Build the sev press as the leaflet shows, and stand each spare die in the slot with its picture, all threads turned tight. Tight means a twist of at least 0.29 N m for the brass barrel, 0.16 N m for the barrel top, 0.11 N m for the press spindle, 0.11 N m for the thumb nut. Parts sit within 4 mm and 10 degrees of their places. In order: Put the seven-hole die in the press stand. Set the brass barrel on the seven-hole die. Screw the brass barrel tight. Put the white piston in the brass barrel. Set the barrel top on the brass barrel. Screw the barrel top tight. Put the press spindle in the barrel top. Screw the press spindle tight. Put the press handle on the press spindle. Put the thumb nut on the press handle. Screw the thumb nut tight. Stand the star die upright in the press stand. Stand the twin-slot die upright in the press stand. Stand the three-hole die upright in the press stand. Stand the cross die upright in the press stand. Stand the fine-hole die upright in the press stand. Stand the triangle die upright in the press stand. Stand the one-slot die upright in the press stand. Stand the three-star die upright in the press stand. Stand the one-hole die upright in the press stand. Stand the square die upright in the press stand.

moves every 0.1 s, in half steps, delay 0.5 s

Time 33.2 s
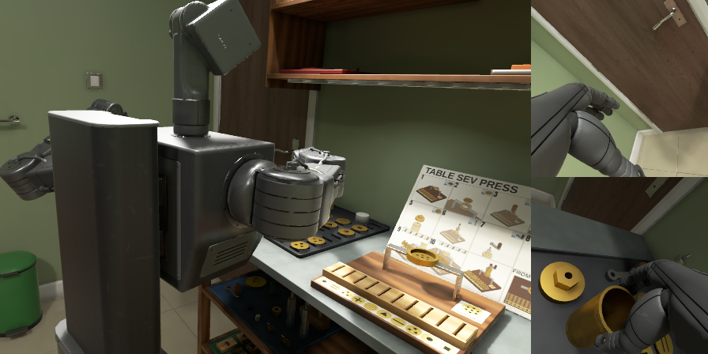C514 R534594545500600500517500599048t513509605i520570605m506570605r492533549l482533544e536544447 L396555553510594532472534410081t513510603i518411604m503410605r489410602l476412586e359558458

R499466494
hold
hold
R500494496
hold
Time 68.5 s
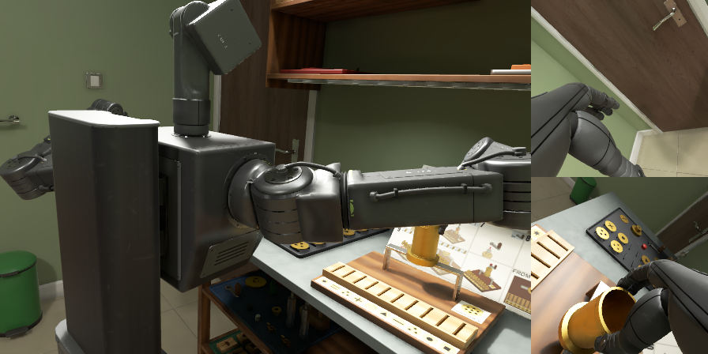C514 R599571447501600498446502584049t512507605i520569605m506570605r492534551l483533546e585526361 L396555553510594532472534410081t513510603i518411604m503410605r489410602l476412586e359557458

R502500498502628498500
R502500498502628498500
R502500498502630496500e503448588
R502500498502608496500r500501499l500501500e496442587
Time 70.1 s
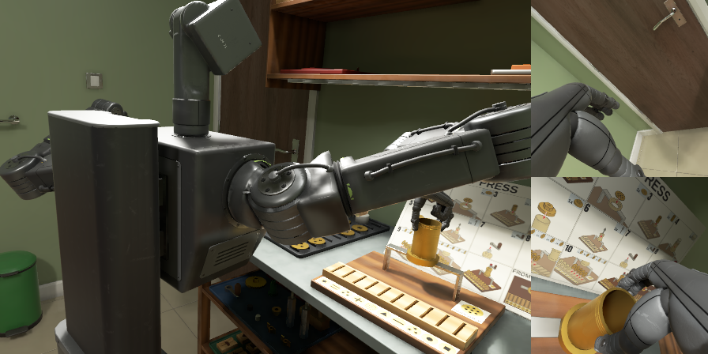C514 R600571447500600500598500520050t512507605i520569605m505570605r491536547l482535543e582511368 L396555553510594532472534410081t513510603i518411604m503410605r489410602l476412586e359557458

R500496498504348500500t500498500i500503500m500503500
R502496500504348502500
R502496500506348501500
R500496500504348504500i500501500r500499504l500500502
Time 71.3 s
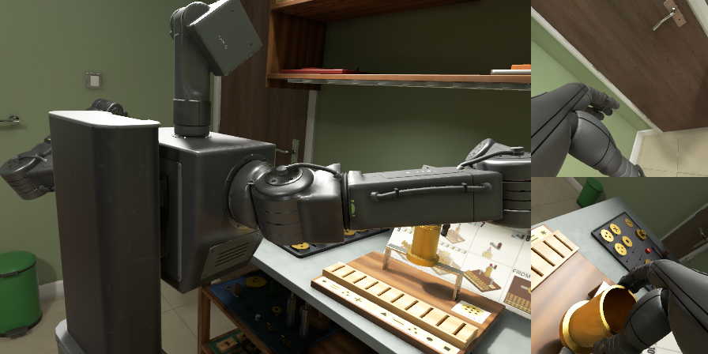C514 R600572446501600499432501573060t512503605i520576605m505576605r492534552l482533547e585526364 L396555554510594532472534410081t513510603i518411604m503410605r489410602l476412586e359558459

hold
Rt500504500i500495500m500495500
Rt500499500i500495500m500495500
Ri500495500m500495500
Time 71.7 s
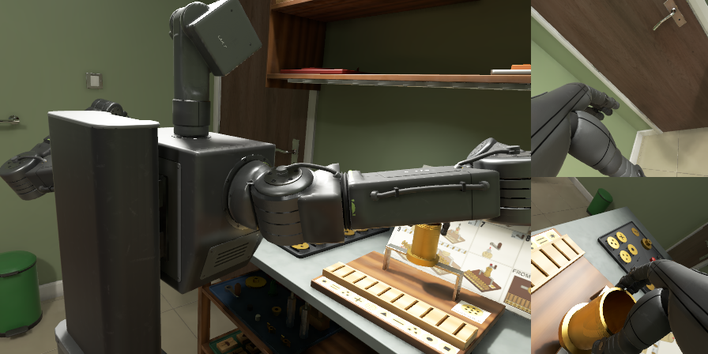C514 R599571446500600500428500569060t513503605i520576605m505576605r492534555l482533549e585526366 L396555553510594532472534410081t513510603i518411604m503410605r489410602l476412586e359558459

Rt500503500i500499500m500499500
Rt500509500i499497500m500497499r500500499l500500499
Rt501515499i499494499m500494498r500500497l500500498
R502500498500526500500t501516499i499493499m500493498l501500498
R502500498500570498500i499491499m500491498l501501498
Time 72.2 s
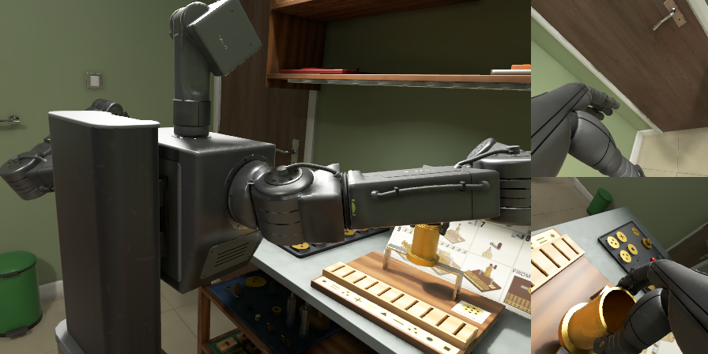C514 R599572446500600500428500569053t513505605i520571605m505571606r492534556l482533550e585526366 L396555553510594532472534410081t513510603i518411604m503410605r489410602l476412586e359558459

R500500498500614498500t501515499r500500498l501501498e484488421
R500498498502638498500r500500498
R502498498504644500500m500491499r500500498l500500498
R500500498504644500500
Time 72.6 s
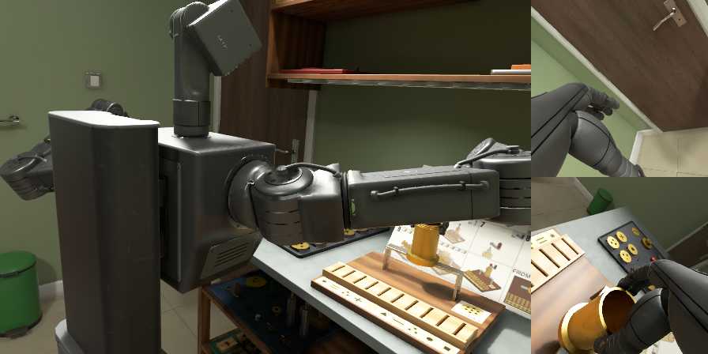C514 R599572446500600500428500569050t512506605i520570605m505570605r492534554l482533549e585526366 L396555553510594532472534410081t513510603i518411604m503410605r489410602l476412586e359558459

R500498498504644500500r500500498l500500498
R500498498504646498500
R502498498504648498500
R502498498504650496500r500501498l500501499e504450582
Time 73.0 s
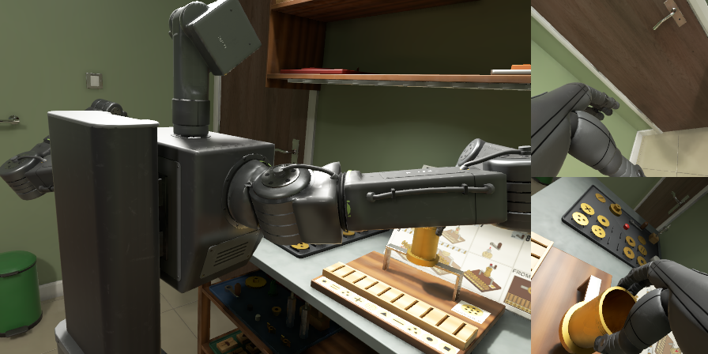C514 R599572447501600497472503596050t512507605i520569605m505570605r492534552l483534546e583524356 L396555553510594532472534410081t513510603i518411604m503410605r489410602l476412586e359557458

R502498498502628496500
R502498498502584496500
R502498498500542496500
hold
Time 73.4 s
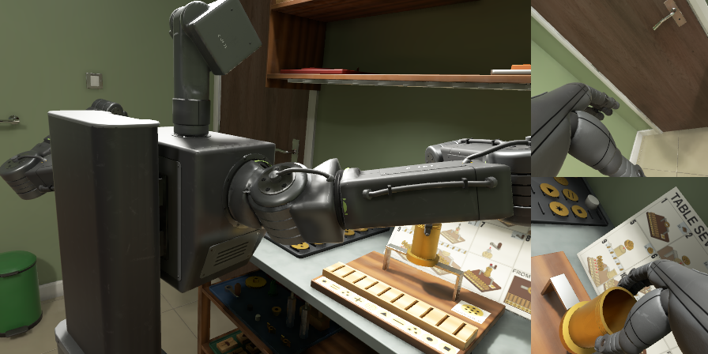C514 R599572447499600498551502586050t512507605i520570605m505570605r492534549l482534544e581520353 L396555553510594532472534410081t513510603i518411604m503410605r489410602l476412586e359557459

hold
hold
Rt502513499i500494500m500494499r500501500
R500498498500492500500t501505500i500498500m500498500
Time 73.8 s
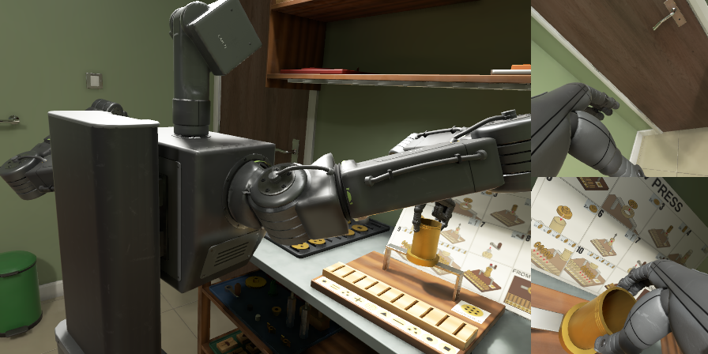C514 R600572447500600500596500530050t512507605i520569605m505569605r492534548l482535543e582514364 L396555554510594532472534410081t513510603i518411604m503410605r489410602l476412586e359558459

R500498498500458500500t500499500i500501500m500501500r500499500
R498498498500418502500m500501500r500499500
R498498496500386502500t499499500i500502500m500502500
R497500494500374500500t499498500i500503500m500502500
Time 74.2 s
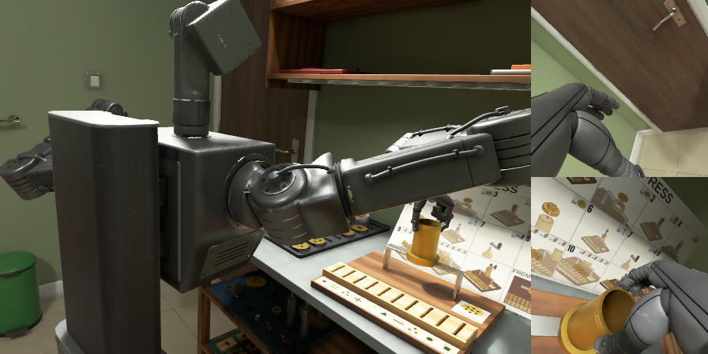C514 R600572447500600500597500523050t512506605i520569605m505569605r492535548l482535543e582513366 L396555553510594532472534410081t513510603i518411604m503410605r489410602l476412586e359558459

R500498496502368500500t500496500i500504500m500504500
R500498496504368500500t500498500
R500498498504368502500i500503500m500503500r500500501l500500501
R502498498504370502500r500500503
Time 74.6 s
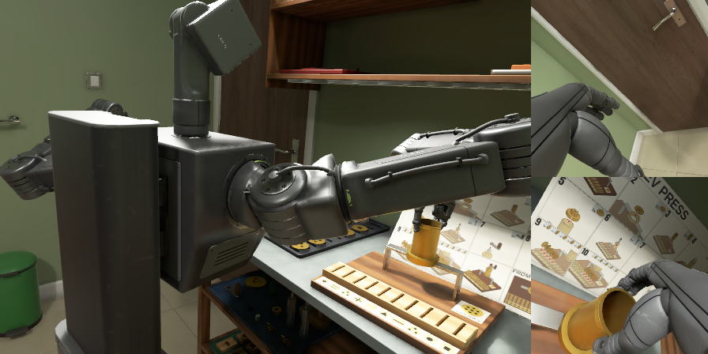C514 R600572447500600499587501549053t513505605i520570605m505571606r492534548l482535543e582515362 L396555554510594532472534410081t513510603i518411604m503410605r489410602l476412586e359558459

R500498498504368502500r500499503l500498504
R500496500504374502500r500500505l500499503
R498496500504408502500e513506553
Rl500500501
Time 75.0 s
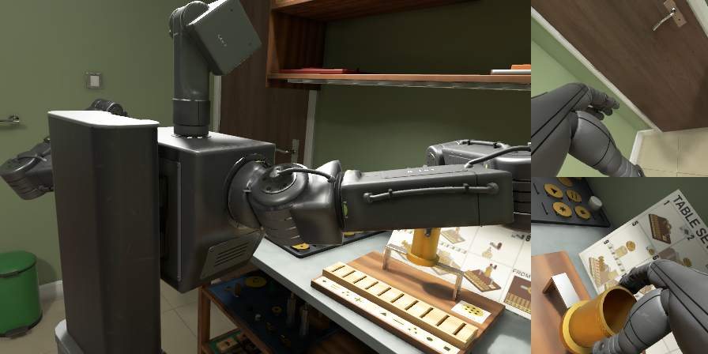C514 R599572446500600498531502595060t512502605i520574605m505575606r492534548l482535543e582523352 L396555553510594532472534410081t513510603i518411604m503410605r489410602l476412586e359557459

Rr500500502l500500501
Rl501499503
hold
R500500498
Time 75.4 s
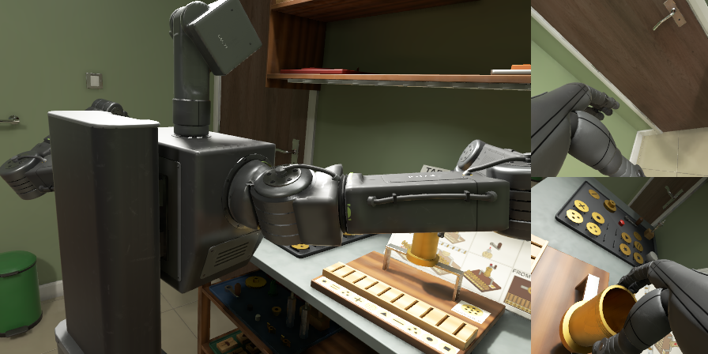C514 R600572446501600499460501591061t512502605i520576605m505576606r492534552l482534547e584527357 L396555553510594532472534410081t513510603i518411604m503410605r489410602l476412586e359557459

Rt501504500i500495500m500495500
hold
Rt500504500i500495500m500495500
Rt500504500i500495500m500495500
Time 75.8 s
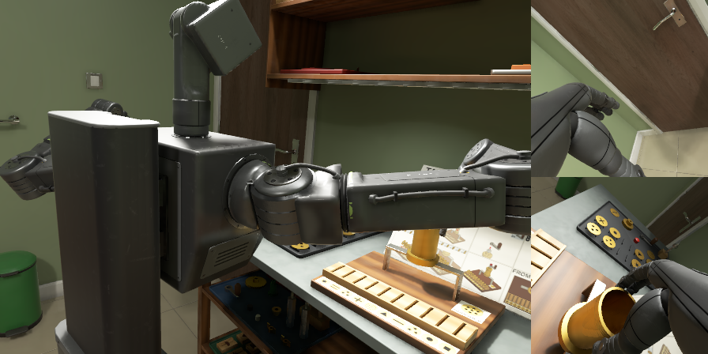C514 R599571446500600500447500585061t512502605i520576605m505576606r492534555l482533549e585527361 L396555553510594532472534410081t513510603i518411604m503410605r489410602l476412586e359558459

Rt500504500i500495500m500495500
Rt500506500i500497500m500497499
Rt501519498i499492499m500491498r500500498l500500498
Rt502531494i498486498m500486496
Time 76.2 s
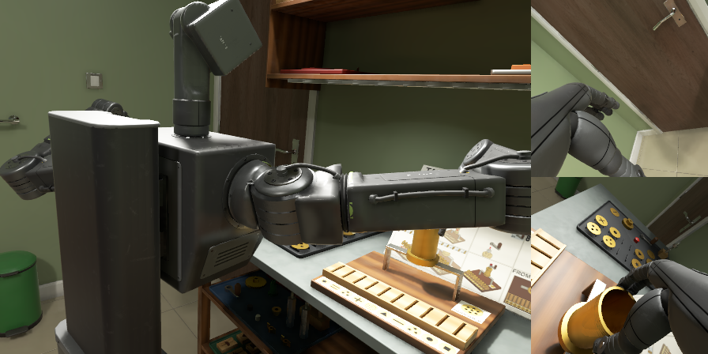C514 R599572447500600500447500585054t513505605i520571605m505572606r492534555l482533550e585527361 L396555553510594532472534410081t513510603i518411604m503410605r489410602l476412586e359558459

R500498498500522500500t502534493i498484498m500484496r500500497
R500500498500562500500t502534492i499482497m500482495l501500498
R500500498500600498500i499481497r500500498
R500500498502620498500r500500498l500500498e483484445
R500500498502628500500r500500498l500500498
R500500500504630500500
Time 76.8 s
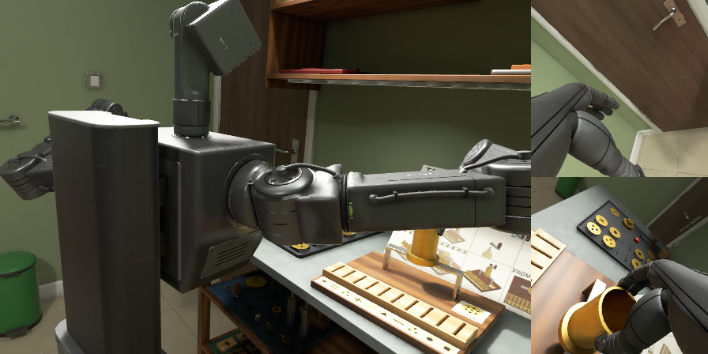C514 R599572447500600500448500585049t513508604i520569605m505570605r492534553l482533548e585527361 L396555553510594532472534410081t513510603i518411604m503410605r489410602l476412586e359558459

R500500500502630500500t504534491i497482497r499500498l500500498
R500500500502632498500
R502498500502610498500
R502498498502570496500r500501499l500501499
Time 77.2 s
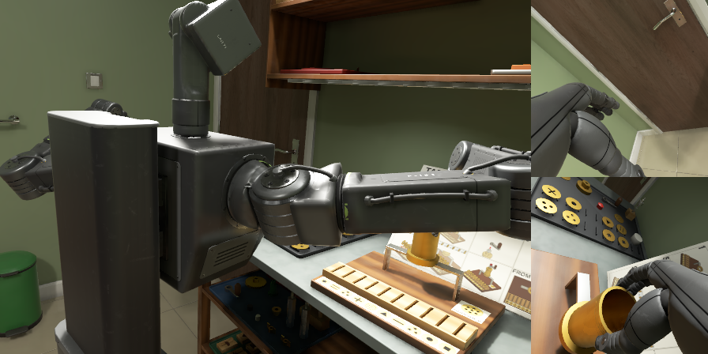C514 R599572447501600498499502600048t512508605i521569605m505570605r492534551l483533546e583526353 L396555553510594532472534410081t513510603i518411604m503410605r489410602l476412586e359558459

R502498498
Rt508535491r500501499
R502498496500504500500
Rt511535491r500501499l500501499
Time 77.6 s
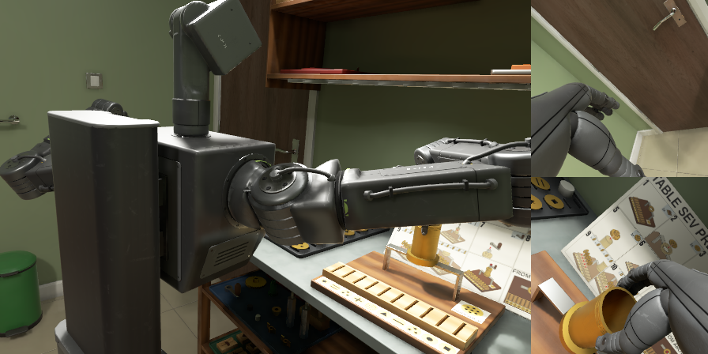C514 R599572447499600499567501574048t511508604i521569605m505570605r492533549l482533544e582521353 L396555553510594532472534410081t513510603i518411604m503410605r489410602l476412586e359557459

hold
R502498496500504500500
R502498496500518500500t512535491r500501500
R502498496500530500500
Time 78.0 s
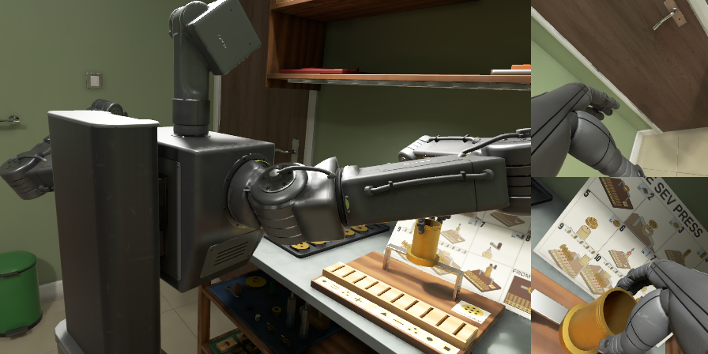C514 R599572447500600500581500559048t508508604i521568605m506569605r492534548l482534543e582519357 L396555554510594532472534410081t513510603i518411604m503410605r489410602l476412586e359557459

R502498496500528498500
R502498496500518498500
R502498496t513535491m498481495
hold
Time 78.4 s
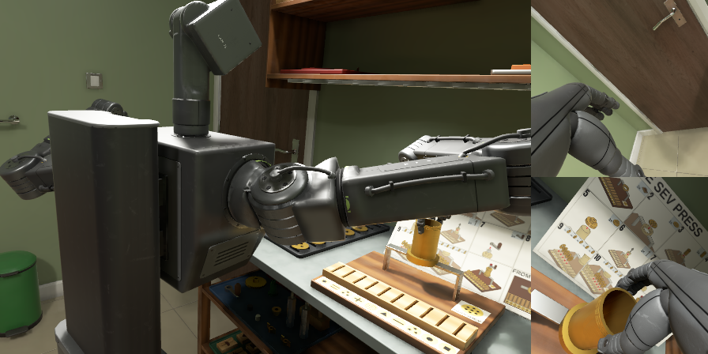C514 R599572447500600500581500558048t509508604i521568605m506569605r492535547l482535542e582519357 L396555553510594532472534410081t513510603i518411604m503410605r489410602l476412586e359557459

hold
Rt514536491
Rt508519498i498492499m498490498
Rt499500500i500500501m500499500
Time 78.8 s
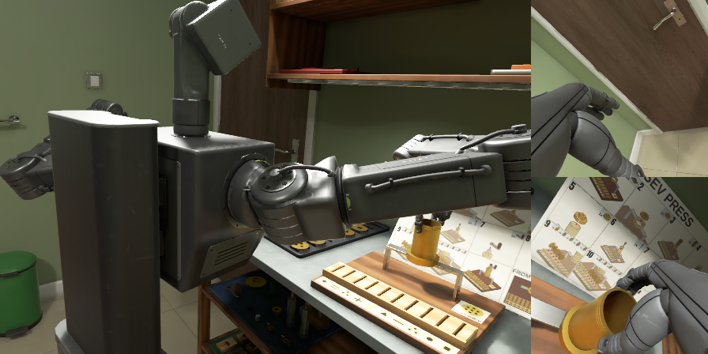C514 R599572447501600500588500548048t509508604i522567605m507570605r492536547l482535542e583518360 L396555554510594532472534410081t513510603i518411604m503410605r489410602l476412586e359557458

Rt499499500i500501500m500501500
Rt500499500i500502500m500502500
R500496496t500499500m500502500
R500490498t500498500i500502500m500503500
R498478498t501493500i499508500m500508500r500500501l500499502
R498466498t502493500i498510500m499509500r500498505l500498504
R498462498t503496500i498507500m499505500r500499504l500499503
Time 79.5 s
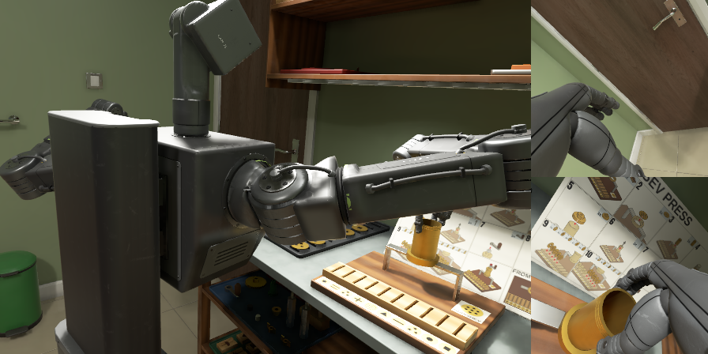C514 R600572447501600500588500547051t509506604i522569606m506571605r492536547l482535542e583518360 L396555554510594532472534410081t513510603i518411604m503410605r489410602l476412586e359557458

R500466498m499500500l501499505
R500476498t501501500r500500502l501500503
Rm500499500l501500503
Rr500500502
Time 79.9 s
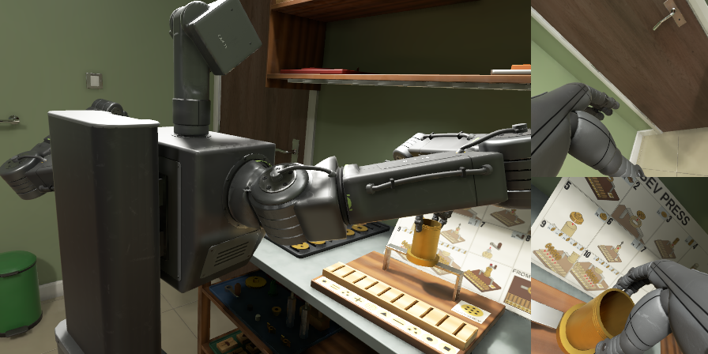C514 R600570447501600500589500546058t509503604i522573606m506575605r492536547l482535543e583518360 L396555553510594532472534410081t513510603i518411604m503410605r489410602l476412586e359557458

Rr500500502
Rl500500501
hold
R500498496r500499501
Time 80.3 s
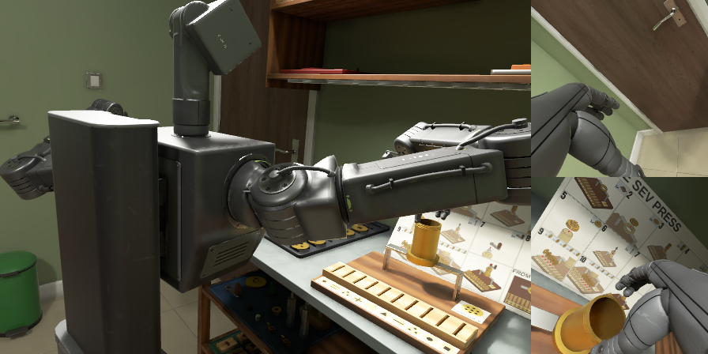C514 R600565447501600500589500546068t512499604i520580606m505579606r492535552l482533548e582516360 L396555553510594532472534410081t513510603i518411604m503410605r489410602l476412586e359557459

R500490496
R500482498
R500472498
R500466498e492478501
R500466498e490474501
R498470498e490474501
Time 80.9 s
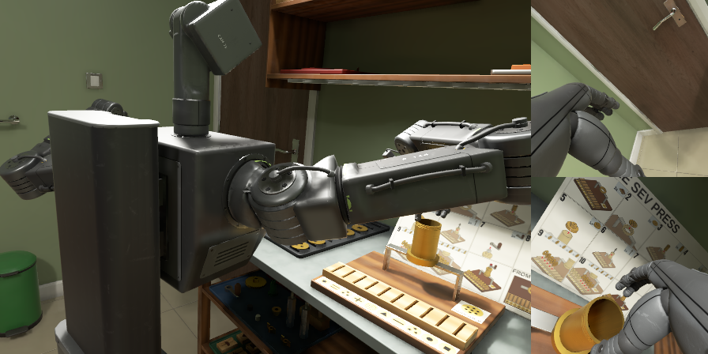C514 R600564447501600500589500546067t512499604i520580606m505579606r492534555l482533550e582516360 L396555553510594532472534410081t513510603i518411604m503410605r489410602l476412586e359557459

R498480498e494482501
hold
R500496496
hold
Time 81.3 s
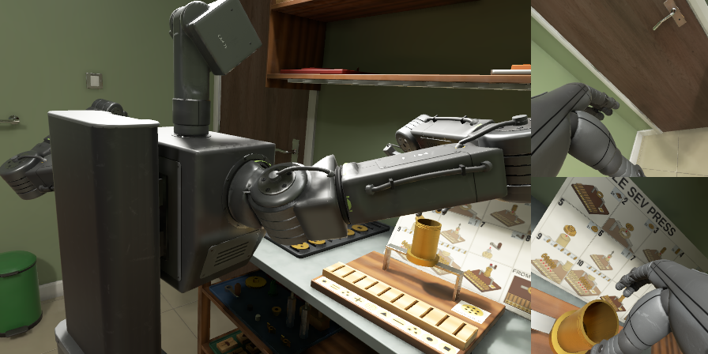C514 R600561447501600500589500546067t512499604i520580606m505579606r492534555l482533550e582515360 L396555553510594532472534410081t513510603i518411604m503410605r489410602l476412586e359557459

hold
hold
hold
B502506501
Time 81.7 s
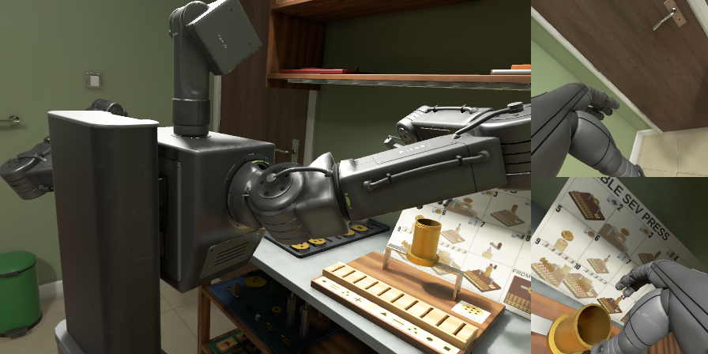C514 R600557447501600500589500546067t512499604i520580606m505579606r492534555l482533550e580511360 L396555553510594532472534410081t513510603i518411604m503410605r489410602l476412586e359557459

B505516503
B509527504
B513538506
B516547508
B518554509
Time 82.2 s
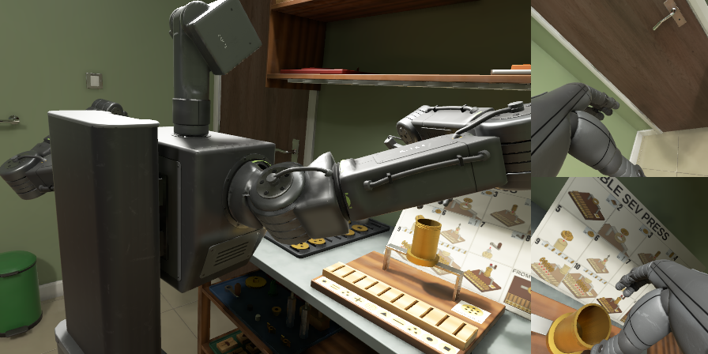C514 R600557447501600500589500546067t512499604i520580606m505579606r492534555l482533550e580511360 L396555553510594532472534410081t513510603i518411604m503410605r489410602l476412586e359557459

B520559510
B521563510
B521564511
B521562510
